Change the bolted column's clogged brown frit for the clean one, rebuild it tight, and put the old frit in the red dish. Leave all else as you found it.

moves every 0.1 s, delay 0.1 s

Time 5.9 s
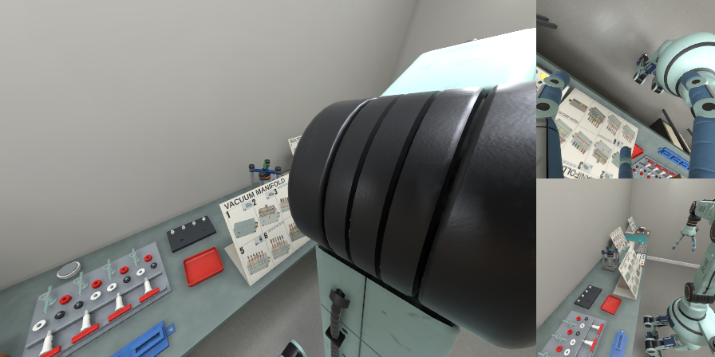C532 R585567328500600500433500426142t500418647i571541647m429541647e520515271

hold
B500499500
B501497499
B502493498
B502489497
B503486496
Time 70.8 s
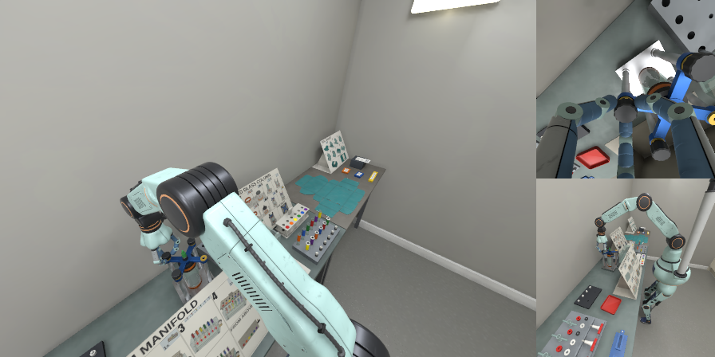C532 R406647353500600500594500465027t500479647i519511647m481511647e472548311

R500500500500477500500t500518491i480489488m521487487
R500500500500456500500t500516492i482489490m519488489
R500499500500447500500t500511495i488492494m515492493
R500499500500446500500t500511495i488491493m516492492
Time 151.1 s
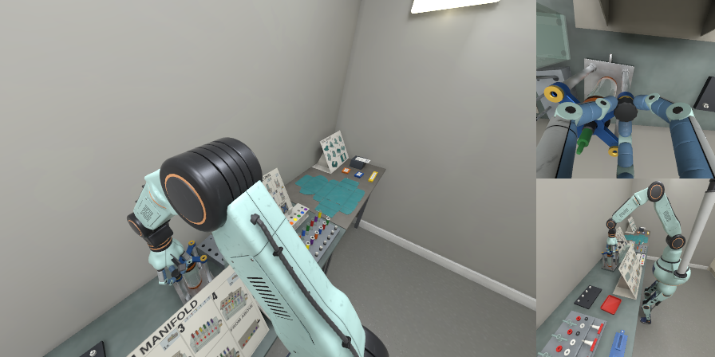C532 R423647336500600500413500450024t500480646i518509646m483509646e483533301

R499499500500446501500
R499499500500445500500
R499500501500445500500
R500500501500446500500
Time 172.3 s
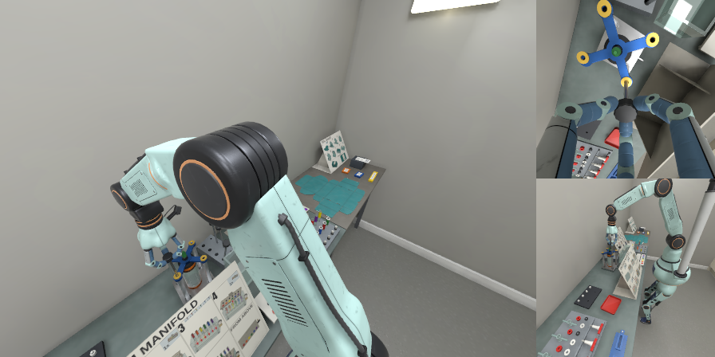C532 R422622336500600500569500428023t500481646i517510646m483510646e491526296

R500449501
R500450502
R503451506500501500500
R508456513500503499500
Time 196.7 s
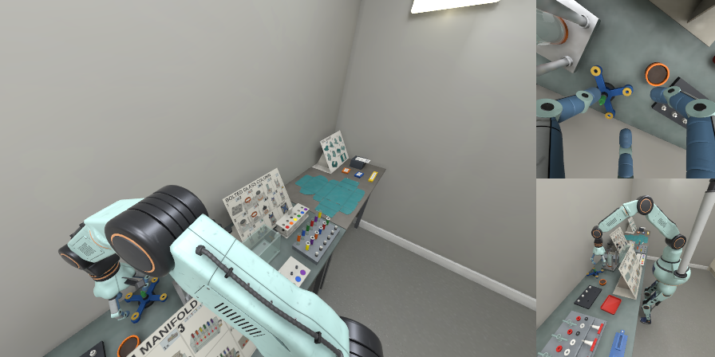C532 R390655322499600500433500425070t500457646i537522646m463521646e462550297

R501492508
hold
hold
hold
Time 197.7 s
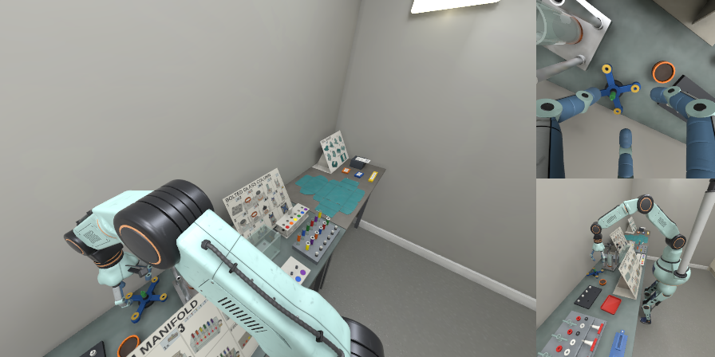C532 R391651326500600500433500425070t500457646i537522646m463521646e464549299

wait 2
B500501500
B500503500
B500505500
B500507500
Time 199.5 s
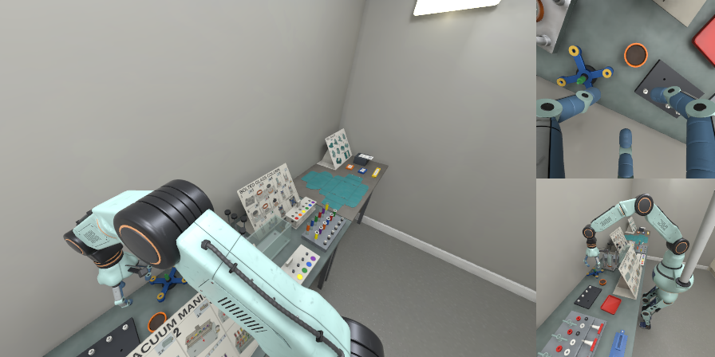C532 R391651326500600500433500425070t500457646i537522646m463521646e465549300

B500530500
B500532500
B500533501
B499534501
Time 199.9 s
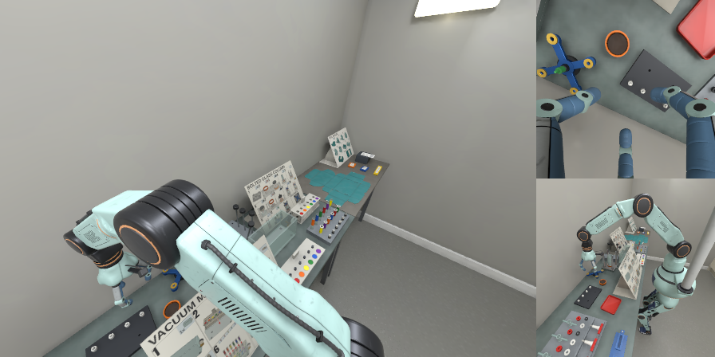C532 R391651326500600500433500425070t500457646i537522646m463521646e465549300

B499535500
B499536500
B499537500
B500537500
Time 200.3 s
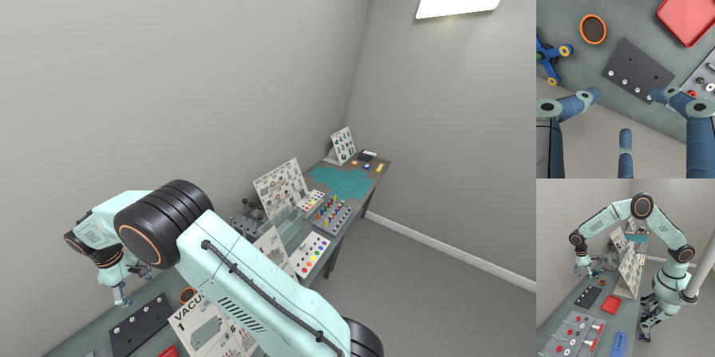C532 R391651326500600500433500425070t500457646i537522646m463521646e464549299

B500538500
B499539501
B499540501
B499540500
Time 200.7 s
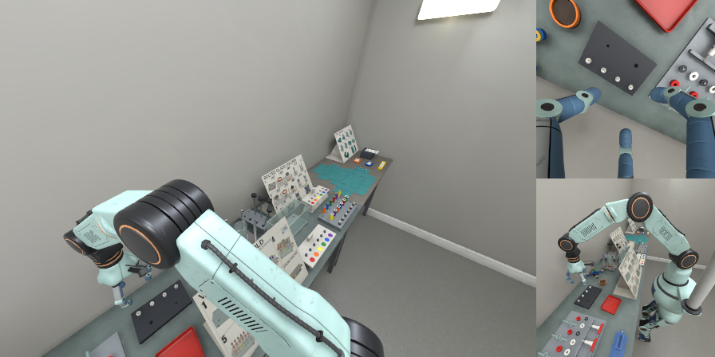C532 R391651326500600500433500425070t500457646i537522646m463521646e465549301

B499540500
B500540500
B500540501
B499540501
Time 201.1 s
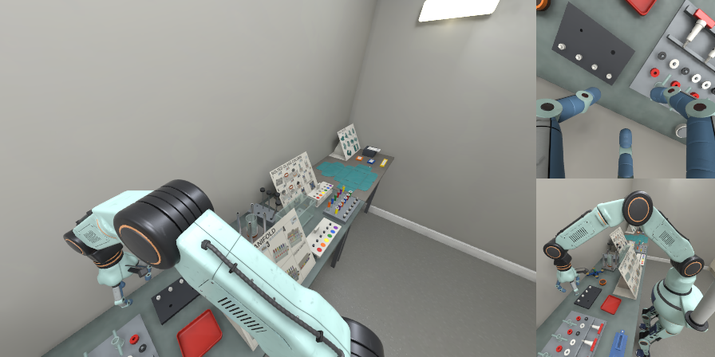C532 R391651326500600500433500425070t500457646i537522646m463521646e465549301

B499540500
B499540500
B499539500
B500539500
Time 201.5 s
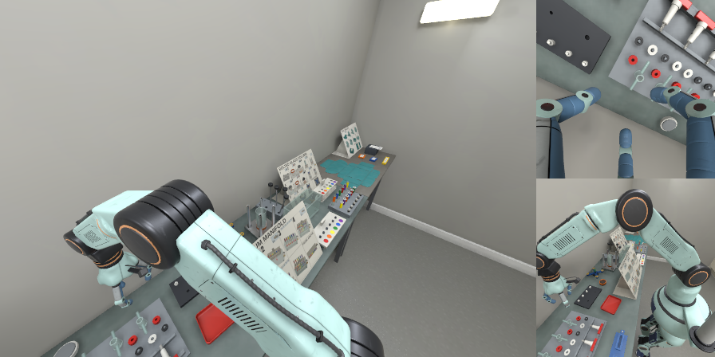C532 R391651326500600500433500425070t500457646i537522646m463521646e465549301

B500538500
B499538501
B499537501
B499536500
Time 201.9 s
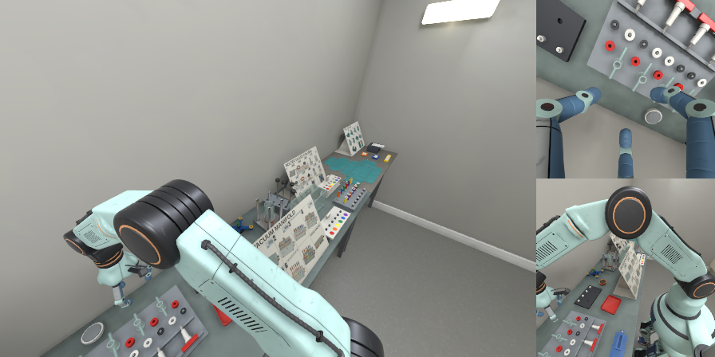C532 R391651326500600500433500425070t500457646i537522646m463521646e465549300

B500535500
B500534500
B499533500
B499532500
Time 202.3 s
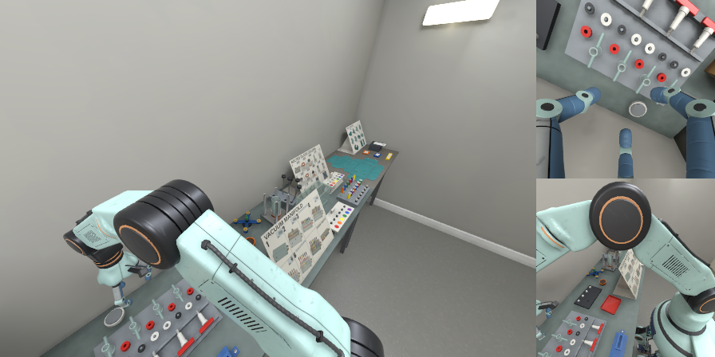C532 R391651326500600500433500425070t500457646i537522646m463521646e465549300

B500530501
B500528501
B499527500
B499526500
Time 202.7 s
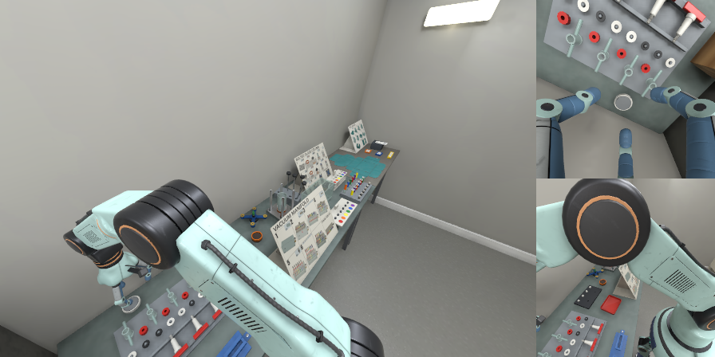C532 R391651326500600500433500425070t500457646i537522646m463521646e465549300

B500525500
B500523500
B500521500
B499519500
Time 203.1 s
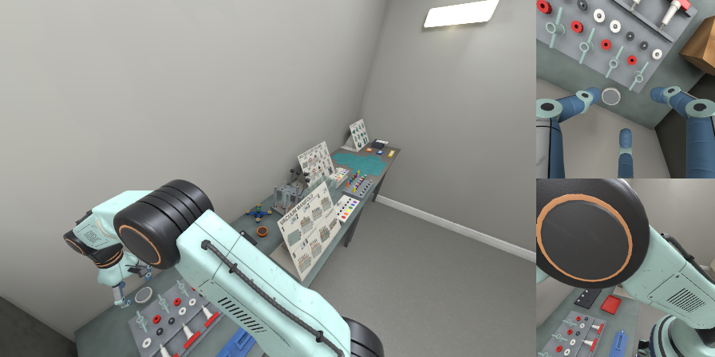C532 R391651326500600500433500425070t500457646i537522646m463521646e465549300

B499517500
B500515501
B500513501
B500512500
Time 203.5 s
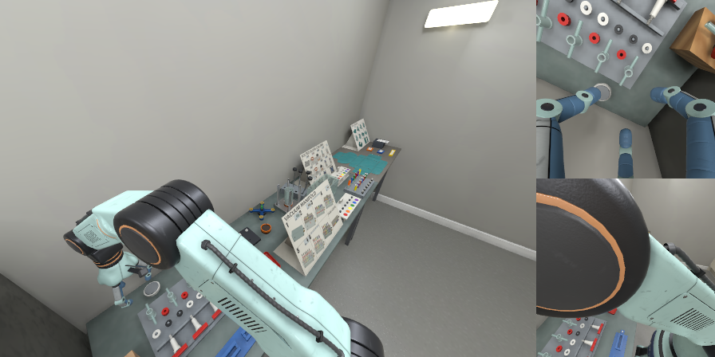C532 R391651326500600500433500425070t500457646i537522646m463521646e464549300

B500510500
B500507500
B500505500
B500503500
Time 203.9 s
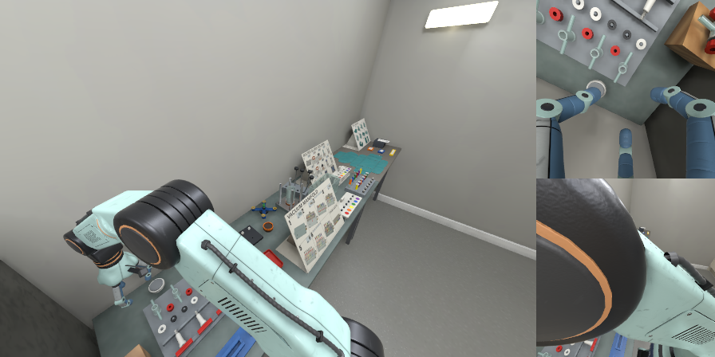C532 R391651326500600500433500425070t500457646i537522646m463521646e464549299

hold
hold
hold
R498507507500494500500t500502500i497498500m503498500
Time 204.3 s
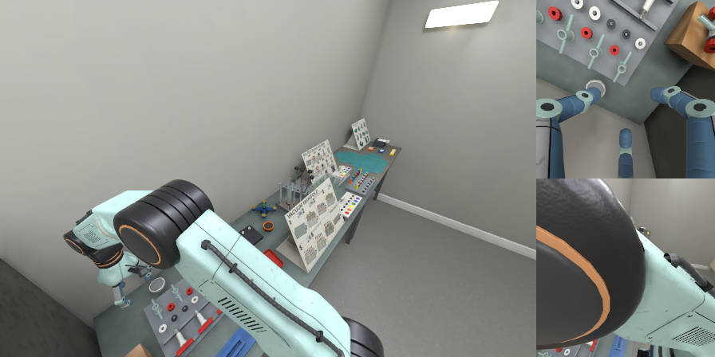C532 R391651326500600500433500425070t500457646i537522646m463521646e464549299

R495516515500489500500t500506499i492496499m507496499
R492525523500487500500t500502500i498498500m502499500
R491530529500486500500i501500500m499501500
R490534534500487500500
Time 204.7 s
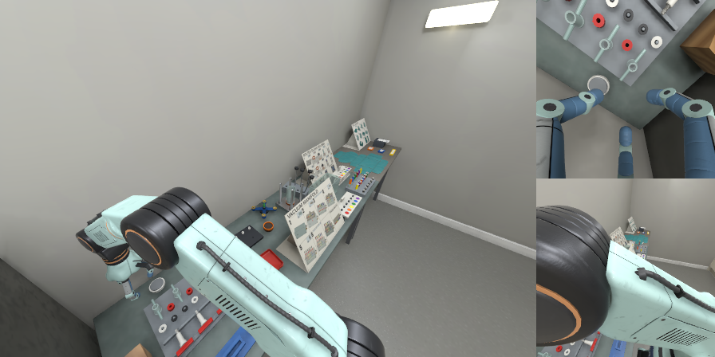C532 R388659334500600500446500416061t500460646i533519646m467519646e461556303

R489536535500487500500
R490536532500487501500
R491535527500486501500
R495529517501486500500
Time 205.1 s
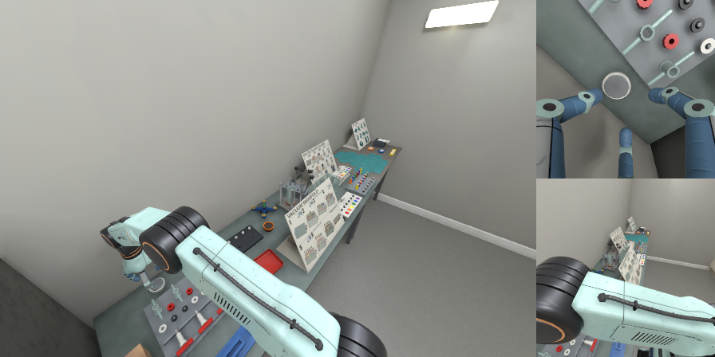C532 R384674348500600499464499407065t500459646i535520646m465521646e455574311

R498523507501488500500
R499512502501493501500
hold
hold
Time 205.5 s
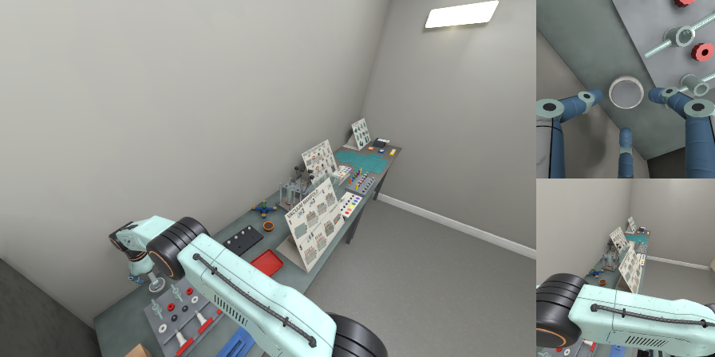C532 R383682352500600500479500402065t500459646i535520646m465521646e453584314

R500500500500500500500
hold
R500502500
R500508499
R499515499
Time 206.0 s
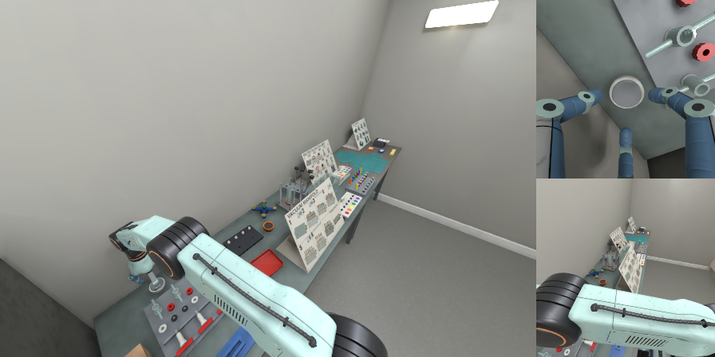C532 R383682352500600500479500402065t500459646i535520646m465521646e453584314

R498519499
R499520499
R500520499
R500516500
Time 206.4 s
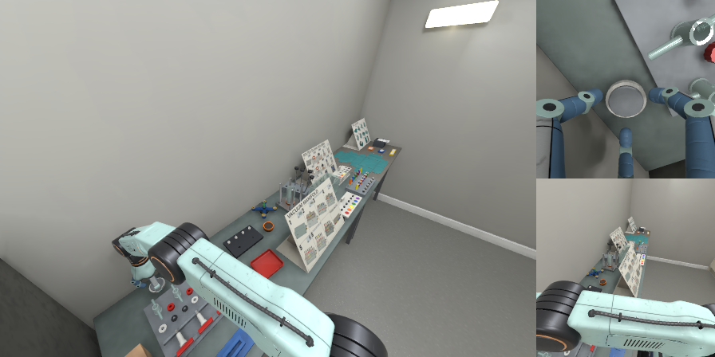C532 R382690351500600500479500402065t500459646i535520646m465521646e452590314

R500510500
hold
hold
Rt500504500i496498500m504498500
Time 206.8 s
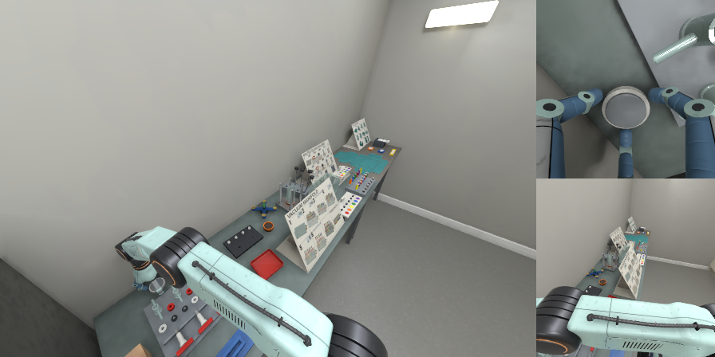C532 R382695351500600500479500402065t500459646i535520646m465521646e451594315

hold
Rt500504500i496498500m504498500
Rt500504500i496498500m504498500
Rt500504500i500500501m503498500
Rt500499500i501500500m503498500
Rt500501500i498499500m500499500
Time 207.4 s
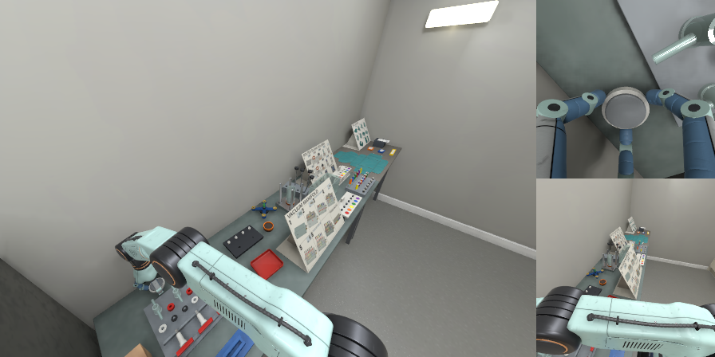C532 R382695351500600500479500402056t500464647i532519647m470518646e451593315

Rt500504499i493496498m504497499
Rt500509498i489493497m508495498
Rt500510497i488493496m511494496
Rm511494497
Rt500509498
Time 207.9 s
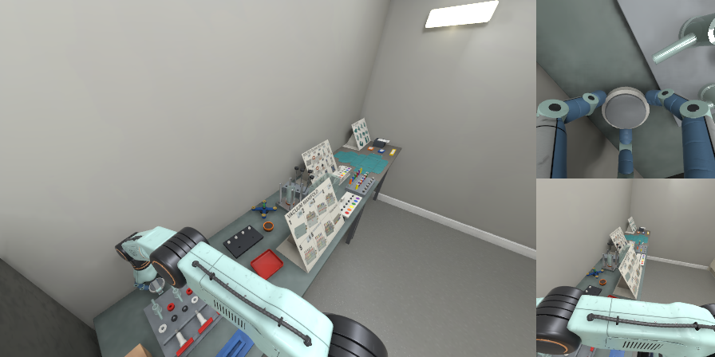C532 R382695351500600500479500402053t500465646i530518646m471517646e451593315

Ri489493497
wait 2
R500494500
R500486500
R501477499
R502471498500501500500
